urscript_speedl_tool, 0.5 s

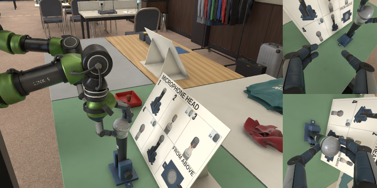R -63 426 600, 41 84 36, 62 -55 56, 43, tips 0 -31 144, 12 29 146, -12 30 146. L -156 432 779, 64 71 -29, -41 0 -91, 60, tips 0 39 146, 12 -38 147, -12 -37 147. Base. Camera 632, 0 46 89, 100 -1 0

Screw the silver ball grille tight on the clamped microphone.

speedl(in_tool([0.005, 0.002, 0.001, 0.00, -1.12, 1.74]), a=5) # right
rq_move(198) # right
set_thumb([0.000, 0.000, 0.000]) # right
set_index([0.000, 0.000, 0.000]) # right
set_middle([0.000, 0.000, 0.000]) # right
speedl(in_tool([-0.001, -0.001, -0.001, 0.00, 0.00, 0.00]), a=5) # left
rq_move(134) # left
set_thumb([0.000, 0.000, 0.000]) # left
set_index([0.000, 0.000, 0.000]) # left
set_middle([0.000, 0.000, 0.000]) # left
set_base([0.000, 0.000, 0.000])
